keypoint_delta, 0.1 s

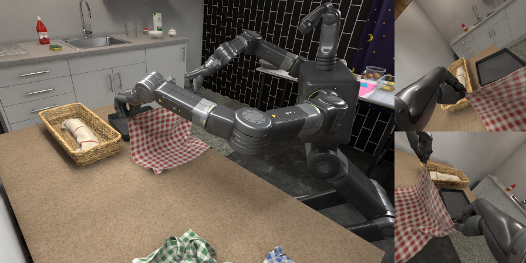R -12 407 1024, -14 99 -5, -98 -13 17, 0, tips 14 40 125, 22 50 125, 4 48 126, -13 47 122, -28 49 109. L -224 408 825, -19 95 26, 72 31 -62, 0, tips 13 -42 125, 21 -49 125, 4 -51 126, -13 -47 122, -28 -49 109. Base. Camera 603, 2 50 87, 100 -4 0

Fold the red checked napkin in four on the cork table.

R486518514504501500504501500t502518494i499491496m500494497r500500500l500500500 L488519513499499500498499500t504484494i499509496m501506498r500500500l500499500 B500500500
